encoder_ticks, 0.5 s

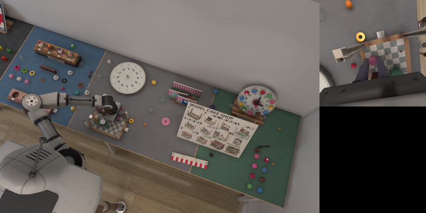R joints -62 100 105 129 -93 -63 -154, 611 -38 54, 0 -17 -99, -100 0 0, 21. Torso joints 651. Base. Camera 188 -402 1643, 34 9 -94, 34 -94 3
1344,3187,3241,3513,987,1329,298,21,651,0,0,2048

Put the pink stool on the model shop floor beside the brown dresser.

1347,3175,3260,3508,1008,1336,296,17,651,0,0,2048
